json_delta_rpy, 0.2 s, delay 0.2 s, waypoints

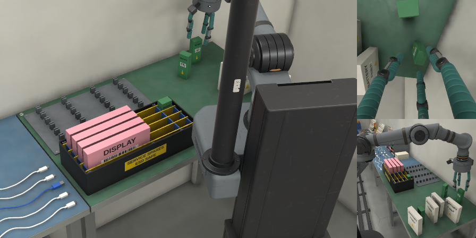R 770 20 121, 13 6 -99, 9 99 7, 62. Base. Camera -936 491 1187, 75 -18 -64, -19 -98 6

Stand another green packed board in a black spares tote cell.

{"arm": {"position": {"x": 1.4, "y": 1.4, "z": -19.1}, "rotation": {"roll": 0.0, "pitch": -0.1, "yaw": 0.0}}, "base": {"forward": -0.2, "left": 0.4, "turn_left": 0.0}}
